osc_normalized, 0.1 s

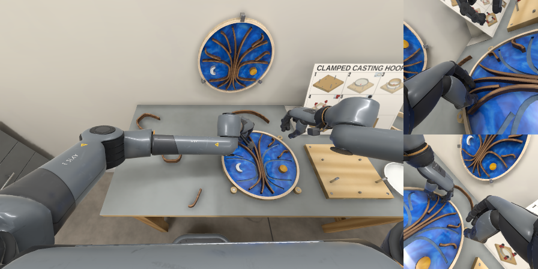R 484 -331 131, 0 0 -100, 96 26 0, 16, tips 16 30 124, 25 63 125, 6 63 124, -13 40 67. L 530 -188 31, 7 -7 -100, -74 67 -10, 16, tips 17 -30 123, 25 -62 125, 6 -62 124, -13 -41 66. Base. Camera 123 -1 610, 59 -1 -81, -2 -100 0

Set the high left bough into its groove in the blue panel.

[0.000, 0.000, 0.000, 0.000, 0.000, 0.000, 0.67, 0.000, 0.000, 0.000, 0.000, 0.000, 0.000, 0.000, 0.000, 0.000, 0.000, 0.000, 0.000, 0.000, 0.000, 0.000, 0.000, 0.000, 0.000, 0.59, 0.000, 0.000, 0.000, 0.000, 0.000, 0.000, 0.000, 0.000, 0.000, 0.000, 0.000, 0.000, 0.000, 0.000, 0.000]
